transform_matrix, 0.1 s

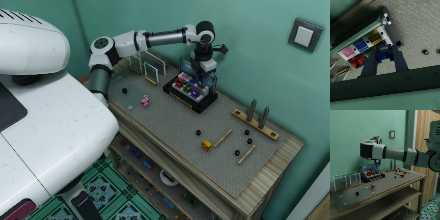R 770 11 139, 0 -1 -100, -28 -96 1, 31. Base. Camera 65 -507 946, 45 48 -75, 70 -72 -4
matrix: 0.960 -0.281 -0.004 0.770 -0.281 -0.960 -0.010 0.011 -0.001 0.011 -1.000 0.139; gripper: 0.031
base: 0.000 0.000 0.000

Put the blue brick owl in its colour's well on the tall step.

matrix: 0.998 -0.066 -0.001 0.788 -0.066 -0.998 -0.002 0.058 0.000 0.002 -1.000 0.129; gripper: 0.000
